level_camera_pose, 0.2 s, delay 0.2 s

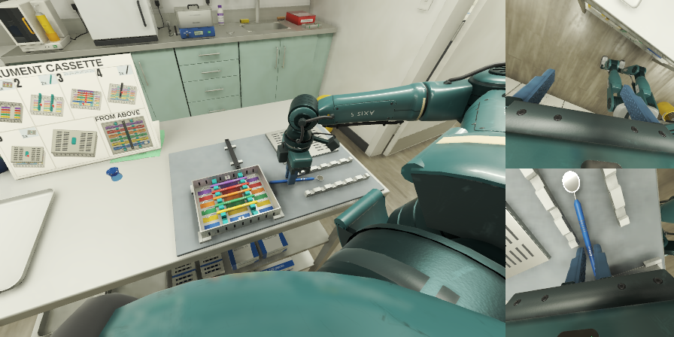R 109 434 385, 0 100 0, 11 0 -99, 15. L -480 135 -104, 0 100 0, 81 0 58, 110. Base. Head -35 46. Camera 463, 0 72 70, 100 0 0
R527609346500600500511500401015 L380534224500600500581500558110 B500500500 E500500

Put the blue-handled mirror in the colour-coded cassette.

R527610346500600500511500401015
